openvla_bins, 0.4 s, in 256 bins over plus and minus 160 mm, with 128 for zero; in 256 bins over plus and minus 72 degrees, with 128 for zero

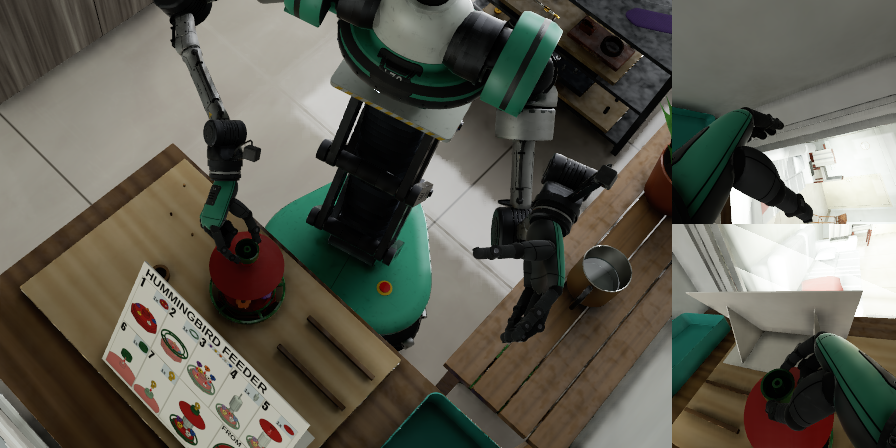R -175 46 1515, 47 75 46, -66 65 -38, 25, tips 15 19 124, 16 73 125, 7 45 63, -10 43 56, -22 42 51. L 217 92 1048, -86 34 -38, -39 -92 6, 96, tips 15 12 123, 21 -106 124, 4 -106 125, -13 -107 122, -28 -104 102. Base. Camera 1628, 10 -44 -89

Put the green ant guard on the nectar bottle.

126 136 144 128 128 128 27 128 128 128 128 128 128 128 128 128 128 128 128 128 128 128 128 128 128 128 128 128 255 128 128 128 128 128 128 128 128 128 128 128 128 128 128 128 128 128 128
